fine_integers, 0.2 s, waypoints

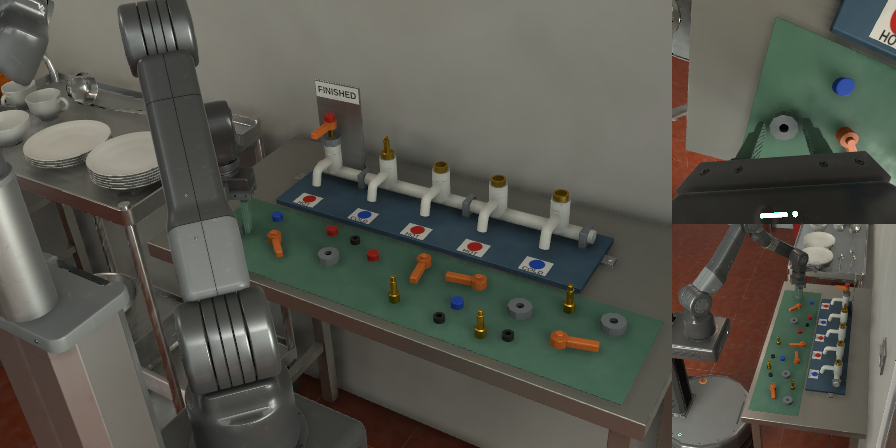R 479 388 17, -1 0 -100, 41 -91 0, 53. Base. Camera -482 -611 894, 66 51 -55, 56 -82 -9
47917,38826,1712,-30676,-6631,87,5252,0,0,0

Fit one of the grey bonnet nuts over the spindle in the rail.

47938,38839,1663,-30695,-6636,30,5252,-16,1,-1
